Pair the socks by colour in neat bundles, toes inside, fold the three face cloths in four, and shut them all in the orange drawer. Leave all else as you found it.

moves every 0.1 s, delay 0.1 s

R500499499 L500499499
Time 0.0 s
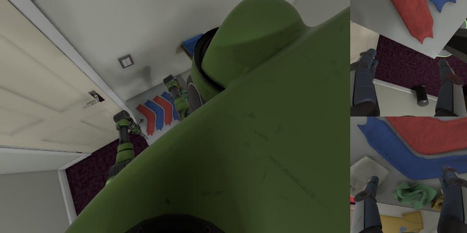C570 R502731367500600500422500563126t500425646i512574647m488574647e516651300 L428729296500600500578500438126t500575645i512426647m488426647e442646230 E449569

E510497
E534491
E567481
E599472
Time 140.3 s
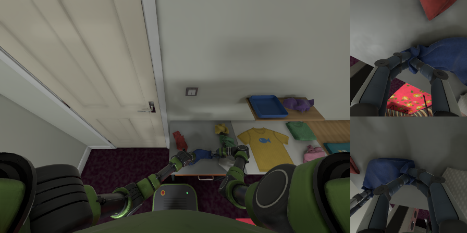C556 R577744317463592508590538480000t500495645i512507646m488507647e565658250 L525743302500600500585500553000t500511644i512496646m488496646e448659239 E500555

R503499499 L509482505500503500500
L511485506
R502500499 L513487507500503500500
R502500499 L515489508
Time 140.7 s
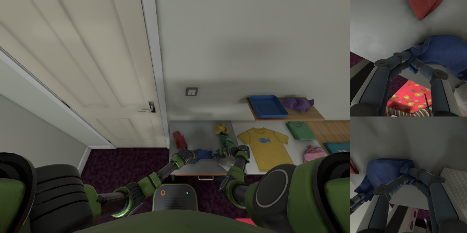C556 R578744317463593508591537480000t500495645i512507646m488507647e565658251 L528737305500600500587500550000t500511644i512496646m488496646e451659241 E500555

L515490509500503500500
R501499500 L515490509500503500500
R501499499 L514491508
L511493506500502500500
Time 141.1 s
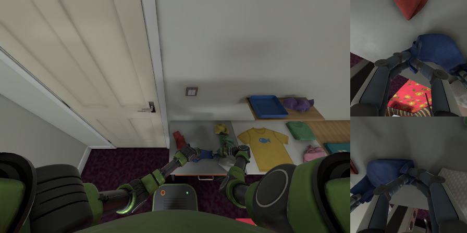C556 R578744317463593508591537480000t500495645i512507646m488507647e566658251 L533734308500600500588500547000t500511644i512496646m488496646e455658245 E500555

L508494505
L505496503
hold
hold
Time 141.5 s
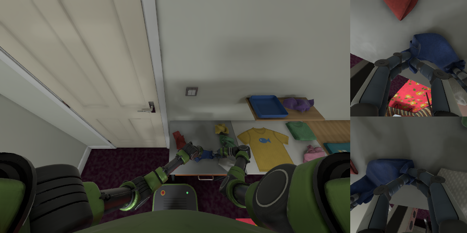C556 R579744317463593508591537480000t500495645i512507646m488507647e566658251 L536733309499600500589501546000t500511644i512496646m488496646e456658246 E500555

hold
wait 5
L502500501
L504501502
L508502505500501500500
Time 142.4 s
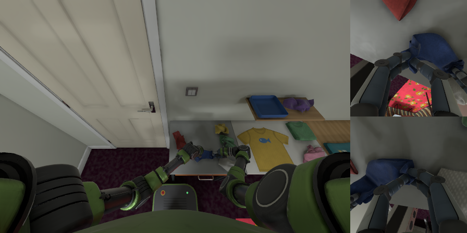C556 R579744317463593508591537480000t500495645i512507646m488507647e566658251 L537733310500600500589500546000t500511644i512496646m488496646e457658247 E500555

L510503506
L513504507500502499500
L514505508500502499500
L514506508
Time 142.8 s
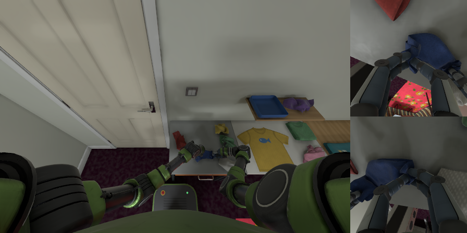C556 R579744317463593508591537480000t500495645i512507646m488507647e566658251 L540734312500600500590500545000t500511644i512496646m488496646e461656250 E500555

L514507508
L512510507500501500500
L511512506
L509513505
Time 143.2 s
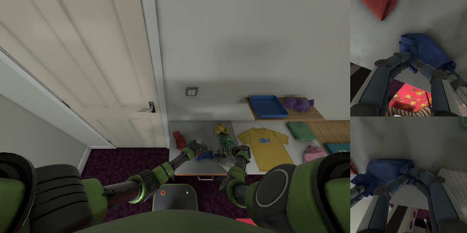C556 R579744317463593508591537480000t500495645i512507646m488507647e566658251 L545737315500600500590500544000t500511644i512496646m488496646e467654255 E500555

L507513504
L505511504
L503509503
L502505501
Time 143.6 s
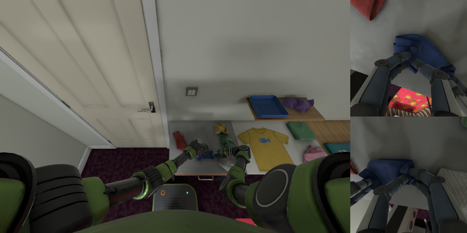C556 R579744316463593508591537480000t500495645i512507646m488507647e565658251 L547741317500600499590500543000t500511644i512496646m488496646e470653258 E500555

hold
hold
hold
hold
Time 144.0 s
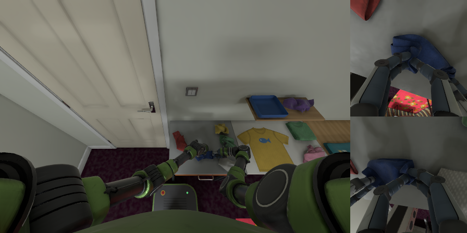C556 R579744316463593508591537480000t500495645i512507646m488507647e565658251 L548742317500600500590500543000t500511644i512496646m488496646e471652258 E500555

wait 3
Lt500471483m500523486
Lt500477487i500515491m500517490
Lt500494496i500499497m500499497
Lt500510501i500484500m500484500
Lt500514502i500481501m500481501
Lt500516502i500481501m500481501
Lt500509501i500490501m500490501
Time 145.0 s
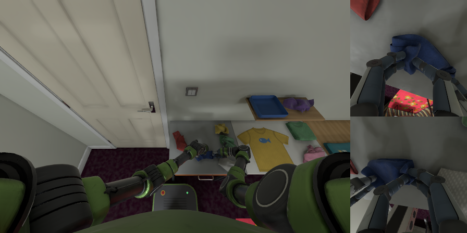C556 R579744317463593508591537480000t500495645i512507646m488507647e565658251 L548742317500600500590500543025t500522645i512479646m488480647e471652258 E500555

Lt500502500i500497500m500497500
Li500501500
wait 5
L499492499
L497484499
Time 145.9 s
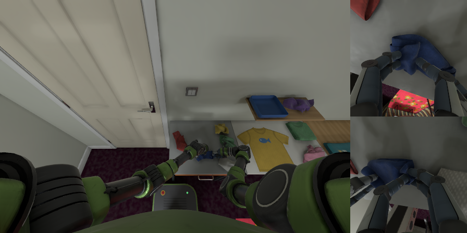C556 R579744316463593508591537480000t500495645i512507646m488507647e565658251 L548742317500600500590500543030t500524645i512477646m488476647e471652258 E500555

L493476498
L488472497501500499500
L479472494501501499500
L470476492501502500500
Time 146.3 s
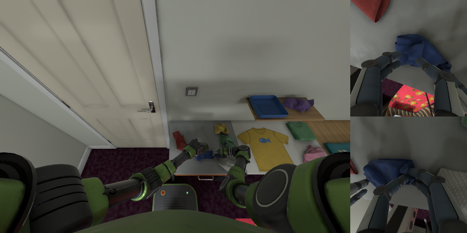C556 R578744316463593508591537480000t500495645i512507646m488507647e565658251 L545734316501600500590499543030t500524645i512477646m488476647e465655254 E500555

L461481490500503500500
L456485488
L452488488500503500500
L452489487500503500500
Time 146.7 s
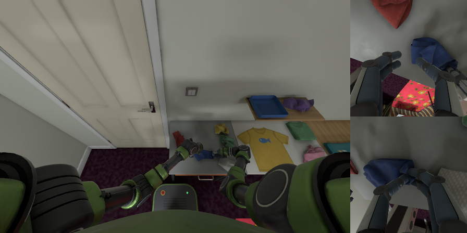C556 R579744317463593508591537480000t500495645i512507646m488507647e566658251 L534729313501600500591499541030t500524645i512477646m488476647e457657248 E500555

L453491488500503501500
L457492489500503501500
L463493490
L471494492
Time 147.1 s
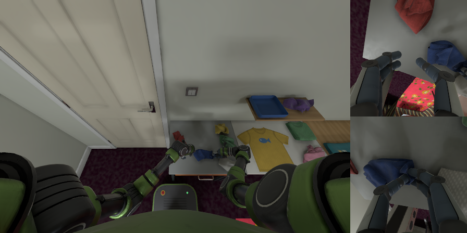C556 R579744317463593508591537480000t500495645i512507646m488507647e566658251 L518726309500600501593499537030t500524645i512477646m488476647e446659237 E500555

L481496495
hold
hold
hold
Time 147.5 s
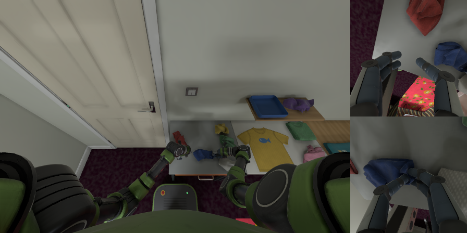C556 R579744317463593508591537480000t500495645i512507646m488507647e566658251 L513725308500600500593500537030t500524645i512477646m488476647e443659235 E500555

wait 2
R498496499500500498500 L495499499
R497491500499499496500 L491498499
R495486501498498491500 L486497499
R493482502498497488500 L482496499
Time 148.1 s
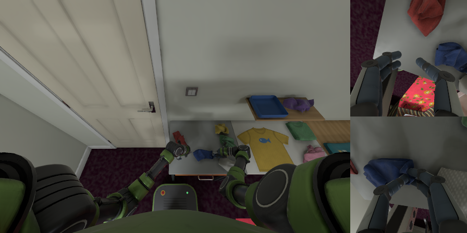C556 R578743317466594507592535480000t500495645i512507646m488507647e564658249 L512724308500600500593500537030t500524645i512477646m488476647e442659233 E500555

R491480501497496485500 L478496500
R489478502497495484500 L476495500
R487478503498493485500 L475495500499501500500
R485479503499491488500 L475495500
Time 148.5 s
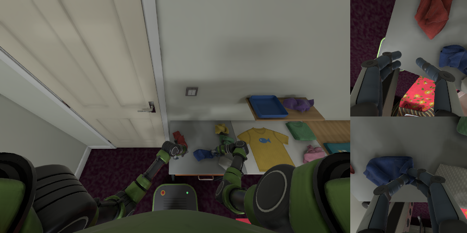C556 R576737317482598503597519484000t500495645i512507646m488507647e558659243 L505723308500600500593500537030t500524645i512477646m488476647e440659230 E500555

R483481504499490490500 L475496500
R481482504499489491500 L475496501500500500500
R479484504499488492500 L474496500
R478486503500488492500 L474495501
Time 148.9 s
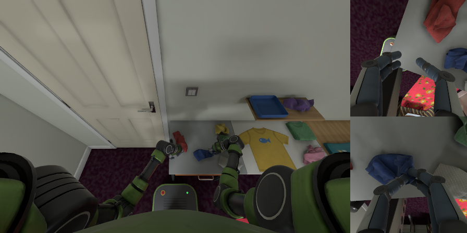C556 R571731319493600501600507495000t500495645i512507646m488507647e556659241 L497722309500600499593500536030t500524645i512477646m488476647e439659226 E500555

R477489502500488491500 L474495500
R477493501501488490500 L474496500
R476496500501488490500 L474496500
R475499500502488489500 L475496500
